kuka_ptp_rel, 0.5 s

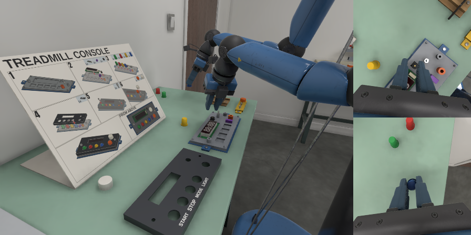R joints 10 8 94 11 -79 153, 569 -258 76, 41 12 -91, 29 -96 0, 19. L joints -30 -11 113 9 -78 149, 386 -4 68, 27 -34 -90, -87 -50 -7, 20. Torso joints 791. Base. Camera 223 675 328, 37 -83 -41, -91 -41 2

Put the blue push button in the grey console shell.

R: PTP_REL {A1 -8.80, A2 -9.53, A3 15.56, A4 0.45, A5 -7.71, A6 -1.82}
R: GRIP(12.5)
L: PTP_REL {A1 4.95, A2 -0.13, A3 4.10, A4 -1.10, A5 -4.83, A6 -39.12}
